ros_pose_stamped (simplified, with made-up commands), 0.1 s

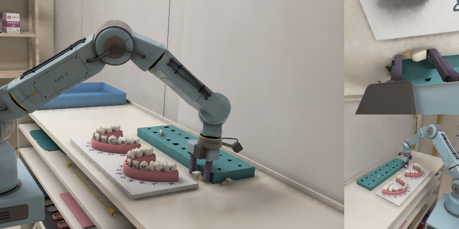R 598 -251 17, -6 0 -100, -10 100 1, 54. Base. Camera -86 -1200 471, 50 84 -23, 87 -50 6
pose: {position: {x: 0.5978, y: -0.2511, z: 0.0173}, orientation: {x: 0.048, y: -0.998, z: -0.003, w: 0.028}}
gripper: {position: 0.0539}
base: {forward: 0.0000, left: 0.0000, turn_left: 0.000}

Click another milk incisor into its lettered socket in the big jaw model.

pose: {position: {x: 0.5974, y: -0.2500, z: 0.0131}, orientation: {x: 0.049, y: -0.998, z: -0.007, w: 0.030}}
